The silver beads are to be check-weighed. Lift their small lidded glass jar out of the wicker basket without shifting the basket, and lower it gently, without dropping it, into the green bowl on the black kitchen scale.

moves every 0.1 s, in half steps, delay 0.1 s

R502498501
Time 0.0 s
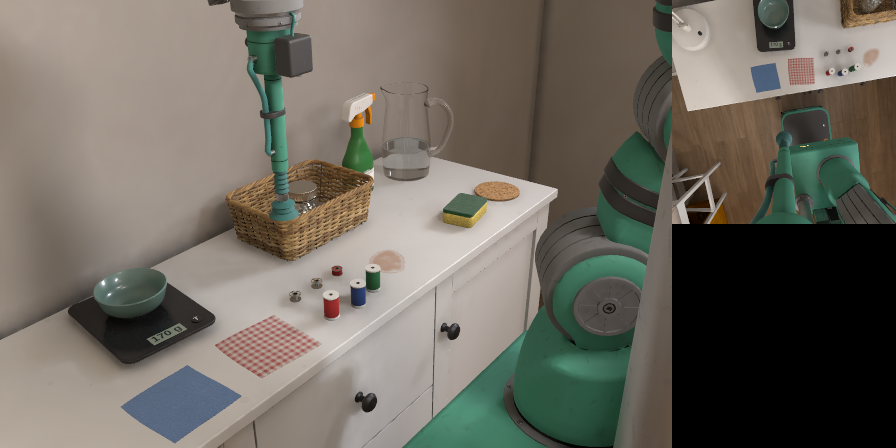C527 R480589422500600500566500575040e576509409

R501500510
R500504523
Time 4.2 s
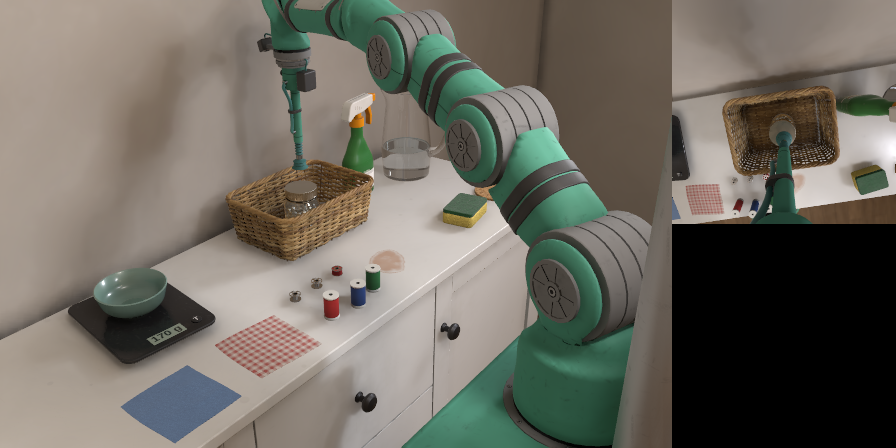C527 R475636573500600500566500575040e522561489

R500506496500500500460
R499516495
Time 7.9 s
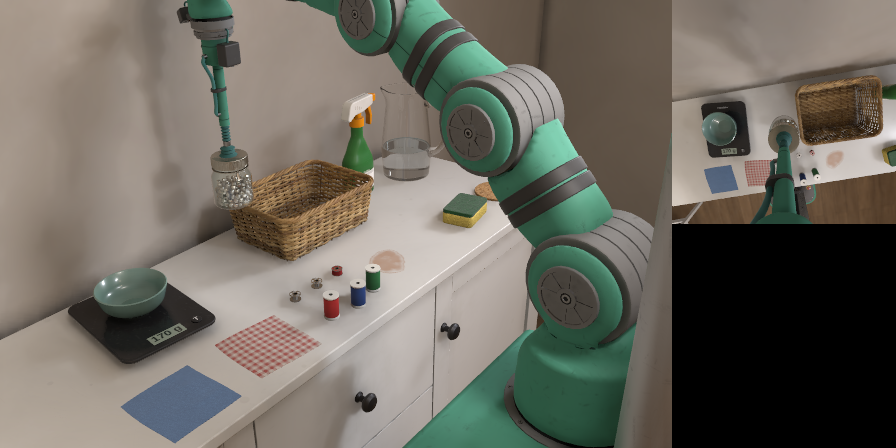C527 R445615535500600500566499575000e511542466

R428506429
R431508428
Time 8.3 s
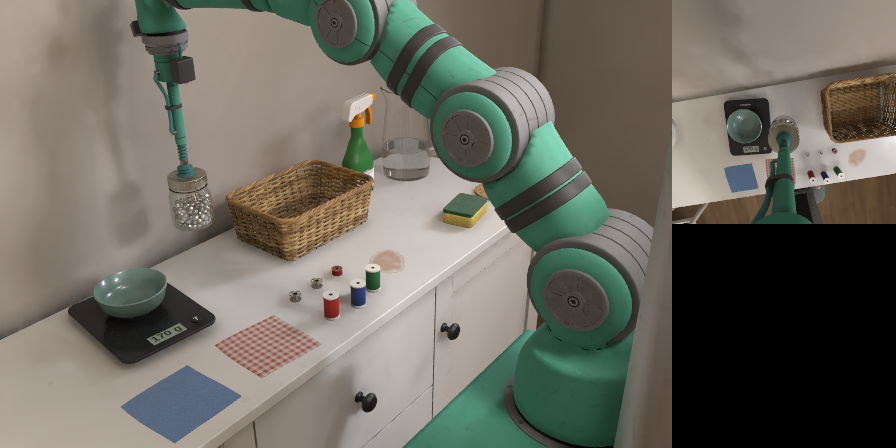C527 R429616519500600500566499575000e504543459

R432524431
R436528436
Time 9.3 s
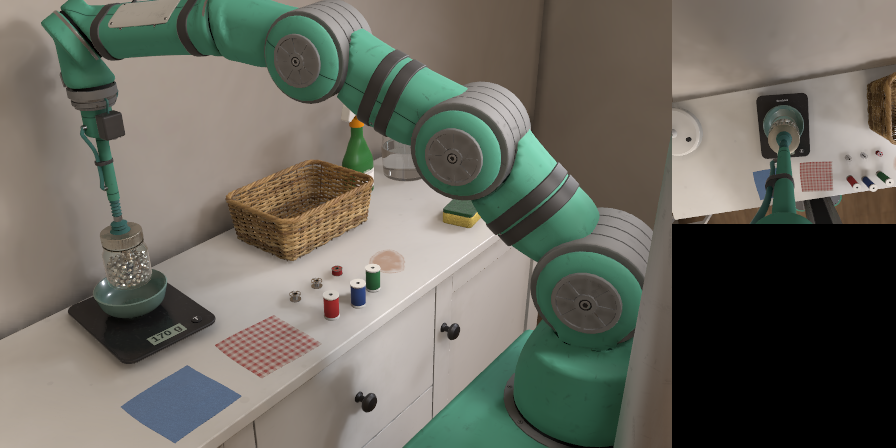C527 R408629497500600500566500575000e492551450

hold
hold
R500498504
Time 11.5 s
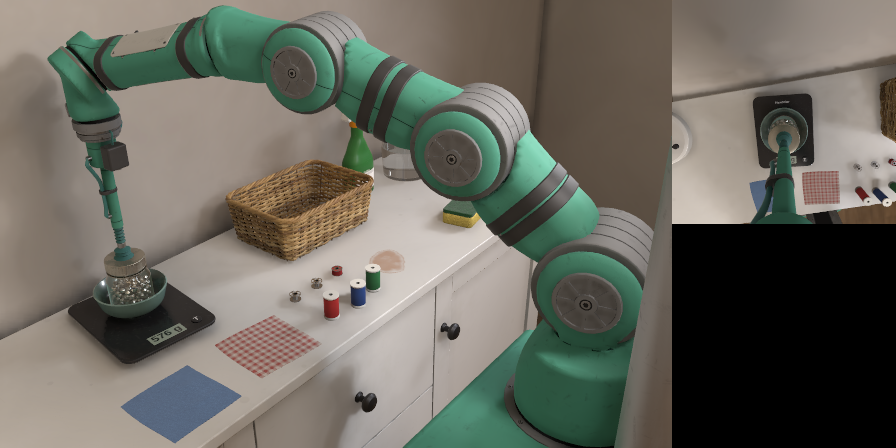C527 R407641497500600500566500575000e490554451

hold
hold
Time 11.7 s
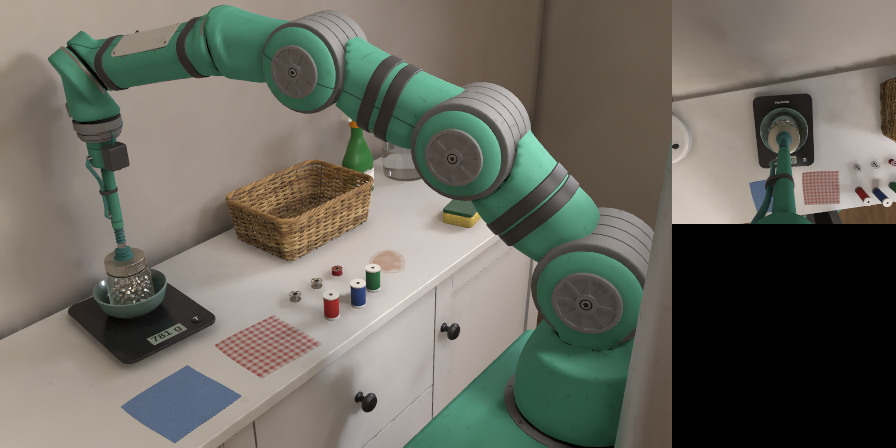C527 R407641497500600500566500575000e491554451

hold
hold
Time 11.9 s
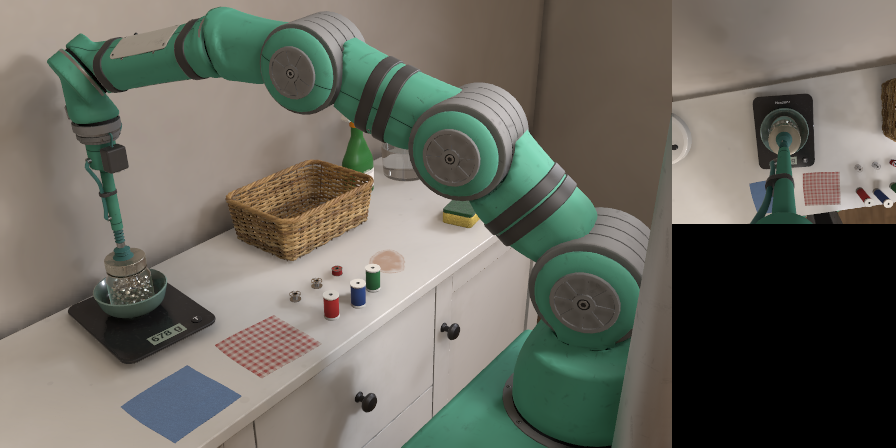C527 R407642497500600500566500575040e491554451

hold
R502488501
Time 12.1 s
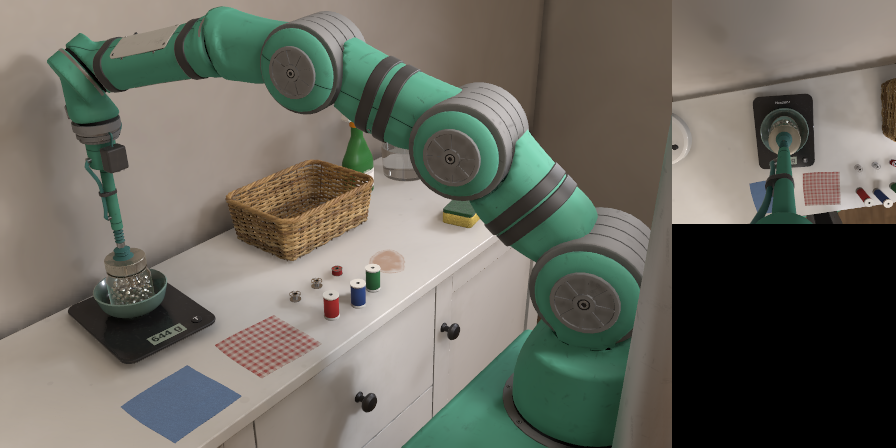C527 R407642497500600500566500575040e491554451

R503476499
R503454499
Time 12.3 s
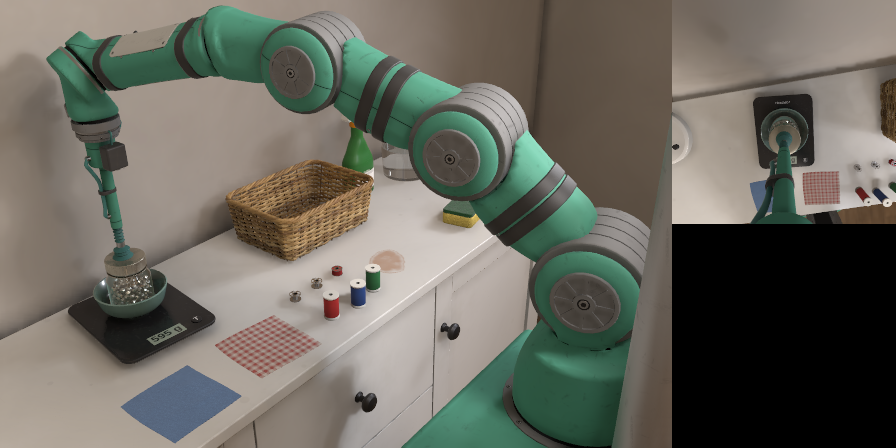C527 R406641497500600500566500575040e491554451

R503434499
R503420499
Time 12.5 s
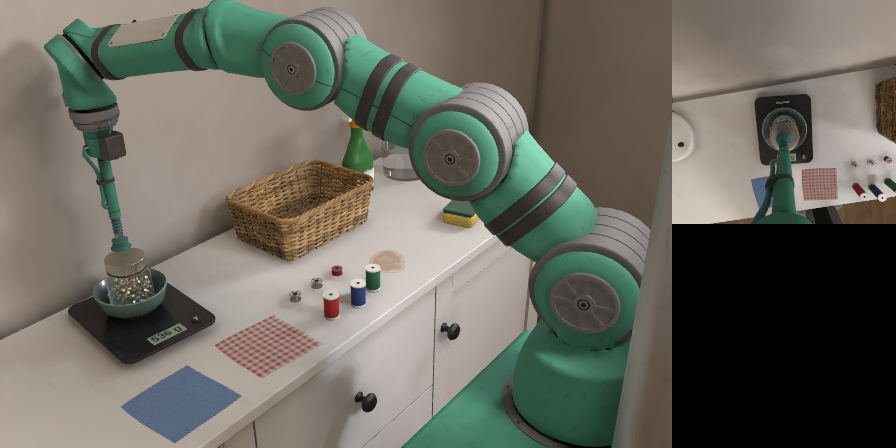C527 R407635497500600500566500575040e491553451

R503416499
R503432499
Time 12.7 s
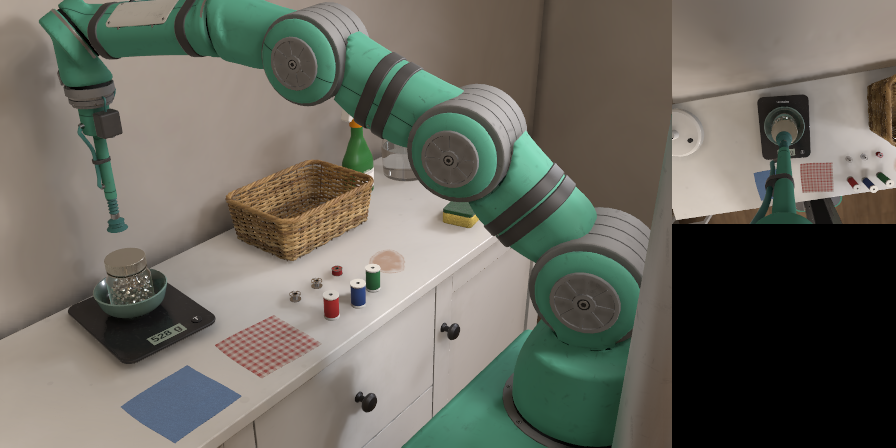C527 R407626497500600500566500575040e491552451

R503458499
R503478499
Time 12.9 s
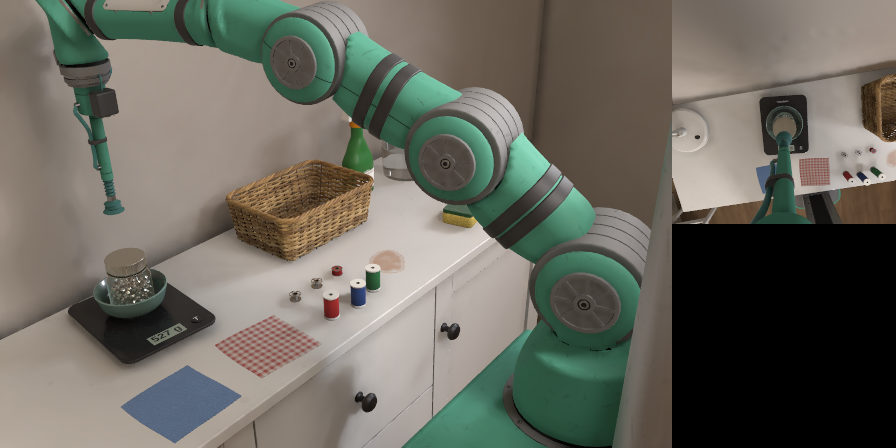C527 R407619497500600500566500575040e491552451

hold
hold
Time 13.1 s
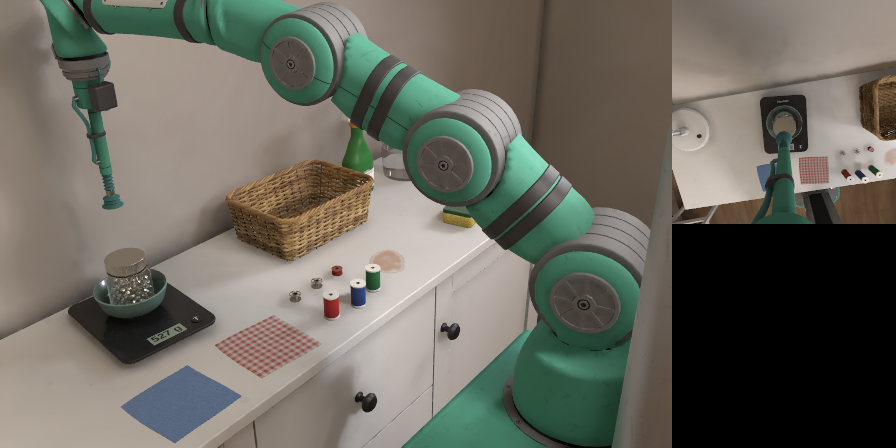C527 R407618497500600500566500575040e491552451

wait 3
R504496498
hold
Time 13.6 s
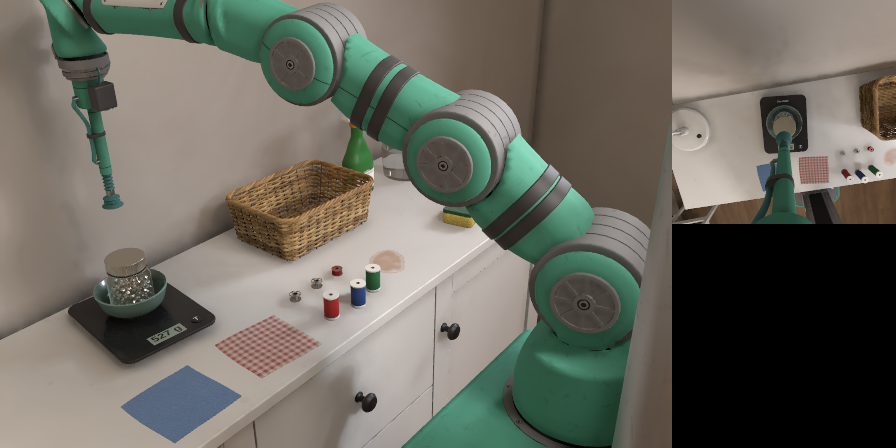C527 R407618497500600500566500575040e491552451

hold
R503496499
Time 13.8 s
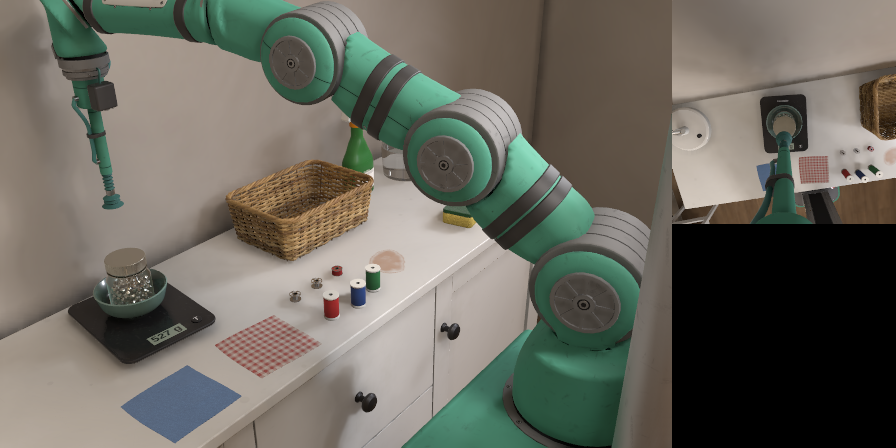C527 R407618497500600500566500575040e491551451

hold
hold
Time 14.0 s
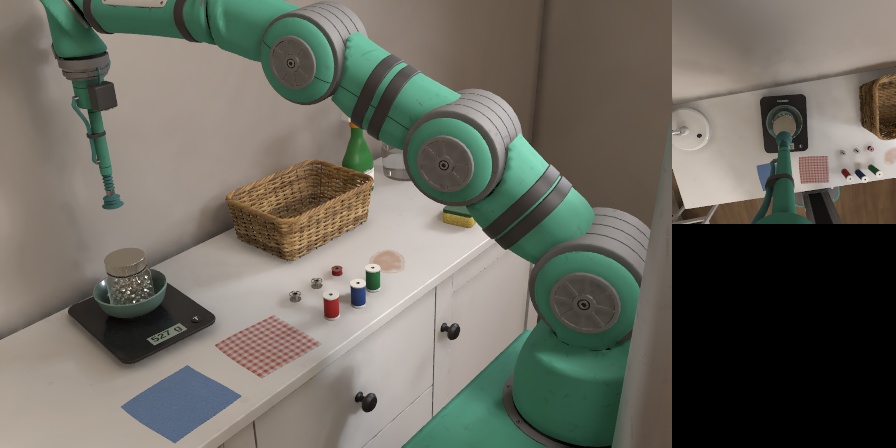C527 R407618497500600500566500575040e491551451

hold
hold
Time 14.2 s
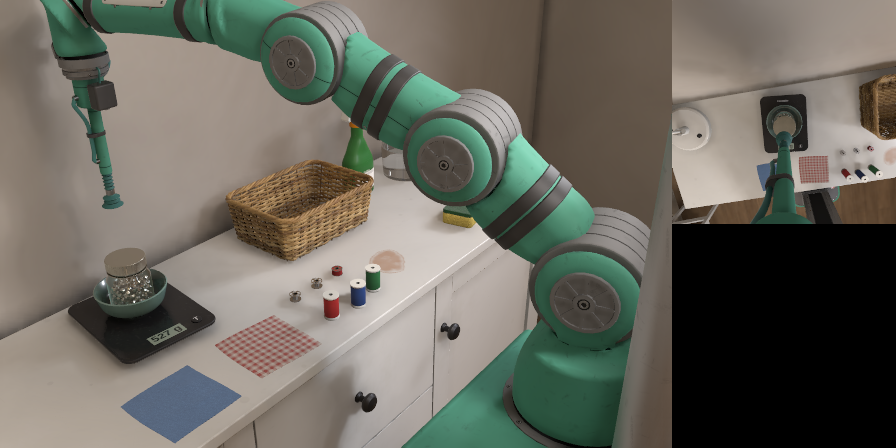C527 R407618497500600500566500575040e491551451

hold
hold
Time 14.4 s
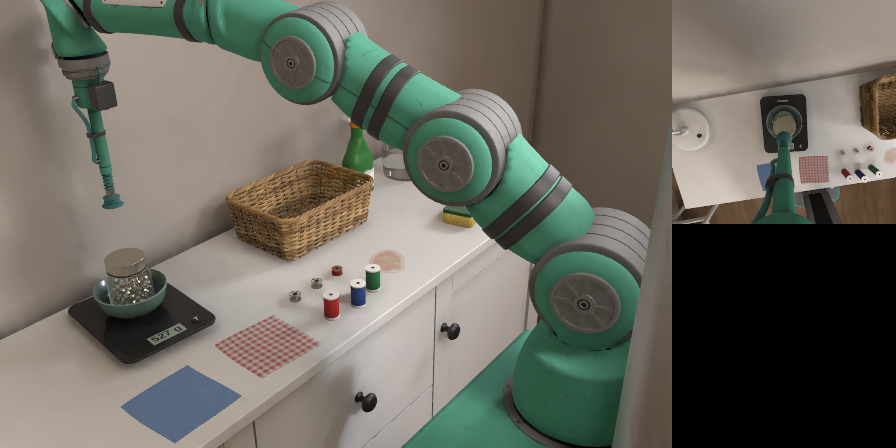C527 R407618497500600500566500575040e491551451

hold
hold
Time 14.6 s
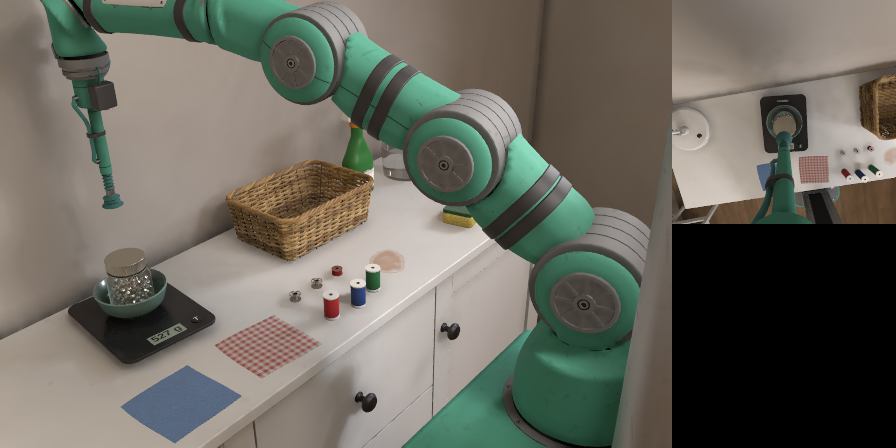C527 R407618497500600500566500575040e491551451

done
